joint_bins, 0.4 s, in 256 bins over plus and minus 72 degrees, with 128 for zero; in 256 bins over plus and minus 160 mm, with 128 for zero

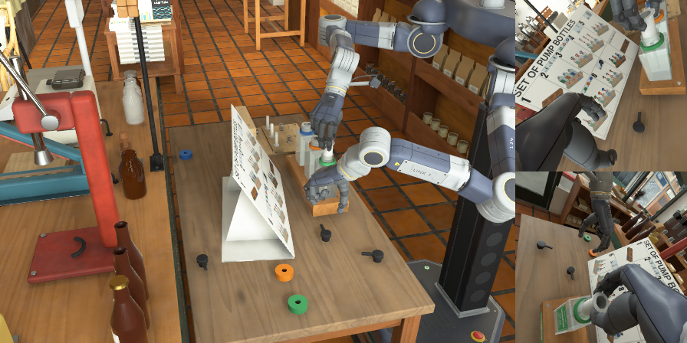R joints 32 89 -91 105 69 -53 30, 465 12 201, 5 4 -100, 64 76 6, 21, tips 15 28 124, 24 64 126, 6 64 125, -10 43 56, -22 42 51. L joints 55 60 -67 86 75 -75 -29, 536 218 144, 0 -1 -100, -64 77 0, 57, tips 15 -11 124, 24 -83 126, 7 -83 126, -10 -40 66, -21 -39 60. Torso joints 598. Base. Camera 908 1175 861, -17 -84 -52, -98 21 -2

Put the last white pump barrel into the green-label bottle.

128 126 126 128 125 129 129 15 128 128 128 128 128 128 128 128 128 128 128 128 128 128 128 128 128 128 128 128 128 128 154 128 128 128 128 128 128 128 128 128 128 128 128 128 128 128 128 128 128 128
